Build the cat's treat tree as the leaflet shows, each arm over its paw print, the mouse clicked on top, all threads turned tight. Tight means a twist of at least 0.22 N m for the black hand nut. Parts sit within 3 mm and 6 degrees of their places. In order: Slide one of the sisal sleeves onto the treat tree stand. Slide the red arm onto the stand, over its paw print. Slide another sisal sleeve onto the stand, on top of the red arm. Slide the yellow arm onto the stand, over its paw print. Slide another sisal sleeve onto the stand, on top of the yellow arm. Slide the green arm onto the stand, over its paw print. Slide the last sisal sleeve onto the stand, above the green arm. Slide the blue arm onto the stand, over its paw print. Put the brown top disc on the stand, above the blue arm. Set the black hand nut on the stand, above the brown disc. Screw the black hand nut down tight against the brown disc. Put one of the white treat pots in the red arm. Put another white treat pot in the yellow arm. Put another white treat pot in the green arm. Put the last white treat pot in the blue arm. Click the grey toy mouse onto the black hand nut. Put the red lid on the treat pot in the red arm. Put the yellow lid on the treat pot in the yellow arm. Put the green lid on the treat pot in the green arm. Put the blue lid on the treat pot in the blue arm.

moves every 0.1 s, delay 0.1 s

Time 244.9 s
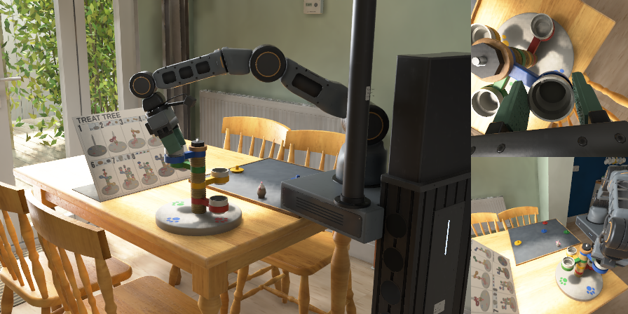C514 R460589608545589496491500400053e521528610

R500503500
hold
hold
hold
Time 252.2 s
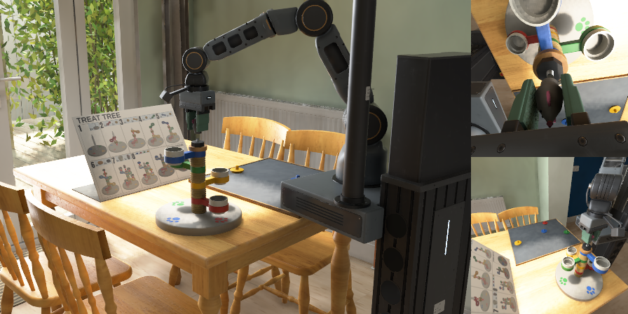C514 R473578624500600500428500570030e552499614

R500500501
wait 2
R500501500500501500500
R500503500
R500504500
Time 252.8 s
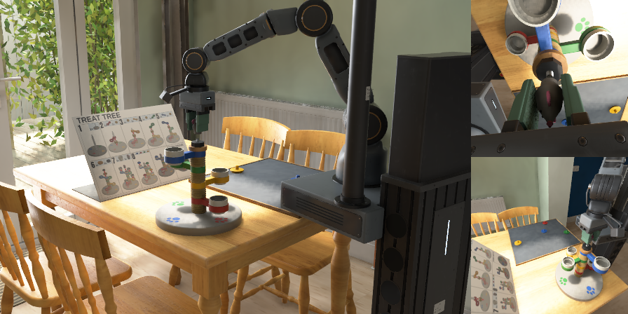C514 R473579624500600500429500571030e551499614

R500505500500501501500
R500505500
R500505500
R499505500
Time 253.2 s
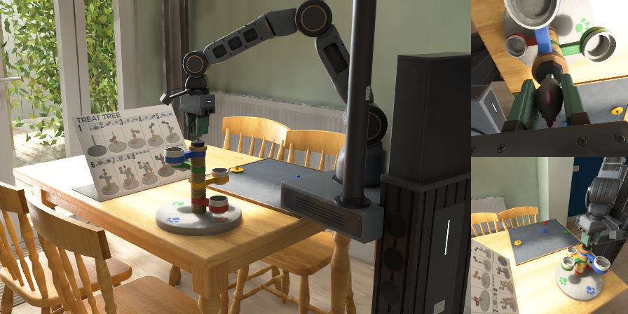C514 R473581624499600500430499571030e551499614

R500505500
R500505500
R500506500
R500505500
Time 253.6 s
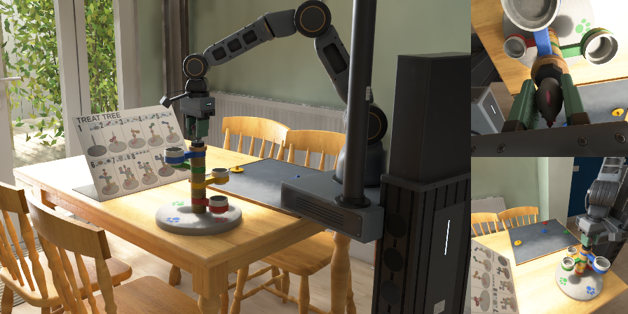C514 R473583624499600500430499571030e550500614

R500506500
hold
R500506500
R500505500
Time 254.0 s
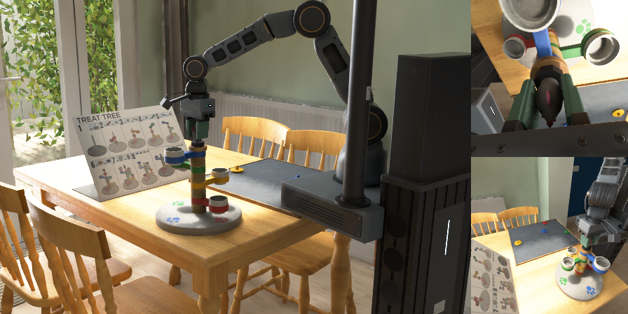C514 R473583624499600500430499571030e550500614

R500502500
R500501500
R500499500
R500498500
hold
hold
R500498500500500500517
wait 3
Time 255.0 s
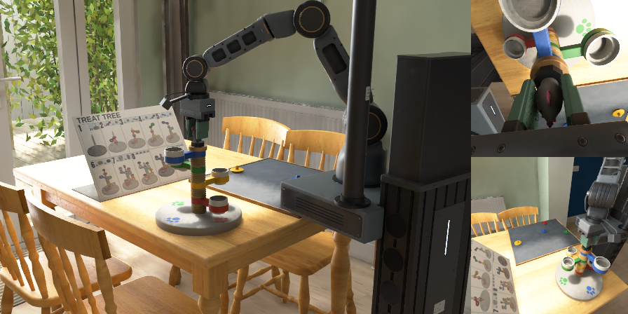C514 R473583624499600500430499571031e550500614

hold
hold
R500501500
hold
R500495500
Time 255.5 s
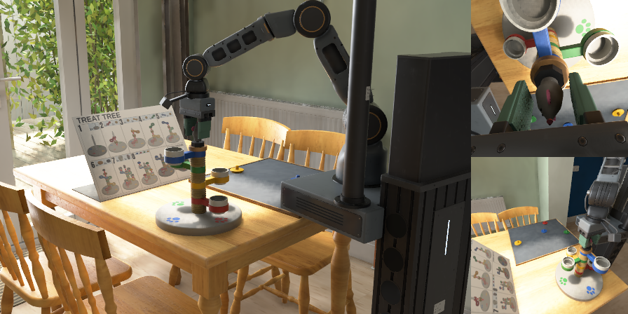C514 R473583624499600500430499571047e550500614

R500486500
R501476500
R501468500
R505470505
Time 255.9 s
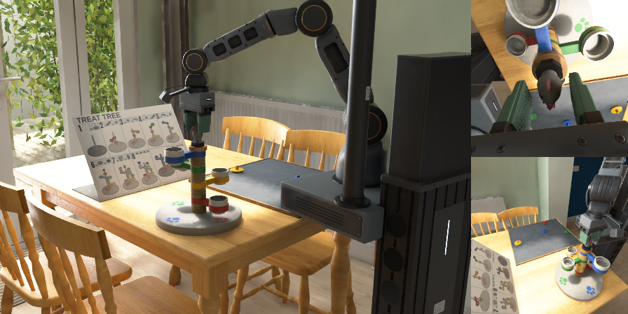C514 R473575624499600500430499571047e554498613

R514482512
R526496521499502500500
R536508530500505500500
R541516534500508500500
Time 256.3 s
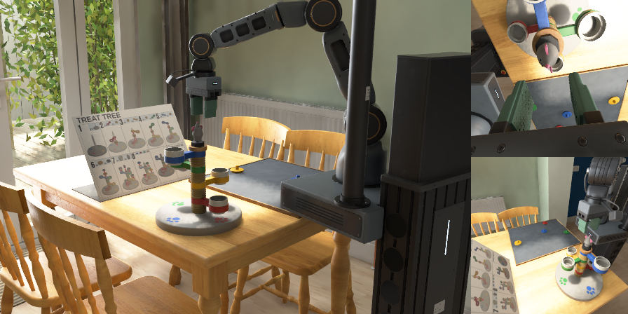C514 R481569631499600500431500573047e562494615

R543520535500510500500
R543522535500513499500
R543524536500517499500
R542524535501519500490
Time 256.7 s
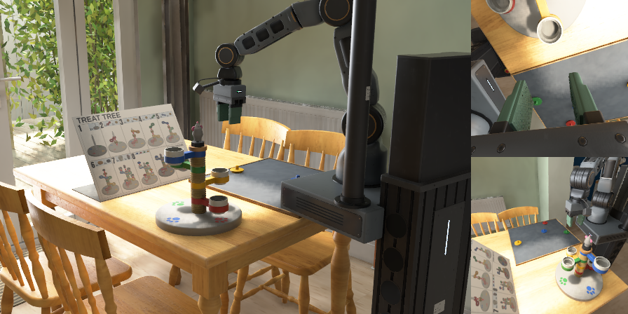C514 R500578646499600499445500584047e571492617

R543524535501520500500
R542523535500521499500
R542523536500521499500
R543524536501521499500
